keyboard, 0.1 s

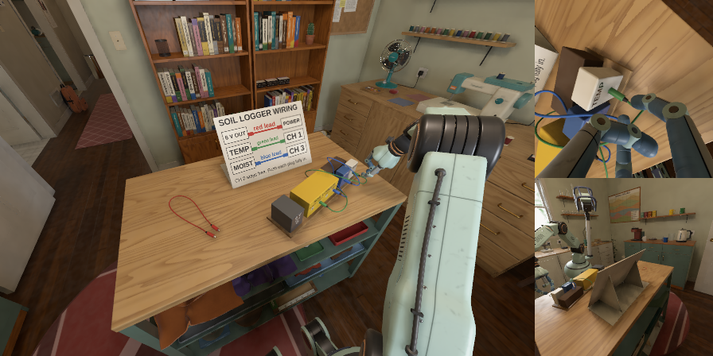R 407 526 642, -28 90 34, 54 44 -72, 29, tips 0 29 102, 17 9 147, -17 9 147. Base. Camera 1413, 0 66 75, 100 0 0

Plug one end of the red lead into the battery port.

> d2 r11 s2 q2 x1
